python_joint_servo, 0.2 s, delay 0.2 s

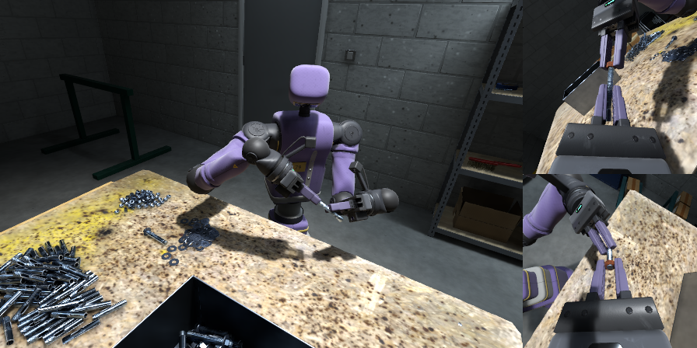R joints 68 53 -32 116 98 -73 151, 390 -87 191, 35 74 -57, 94 -22 28, 13. L joints 35 -10 2 104 78 -83 88, 402 -42 165, 18 -98 10, -70 -20 -69, 8. Torso joints 296. Camera 932 -353 560, -86 21 -47, 22 97 4
right.servo_j([1.191, 0.918, -0.565, 2.018, 1.702, -1.279, 2.630])
right.gripper.move(0.013)
left.servo_j([0.612, -0.172, 0.029, 1.820, 1.362, -1.440, 1.533])
left.gripper.move(0.008)
torso.move(0.296)

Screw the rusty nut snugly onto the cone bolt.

right.servo_j([1.190, 0.918, -0.564, 2.020, 1.698, -1.277, 2.631])
right.gripper.move(0.000)
left.servo_j([0.611, -0.171, 0.030, 1.822, 1.363, -1.442, 1.535])
left.gripper.move(0.022)
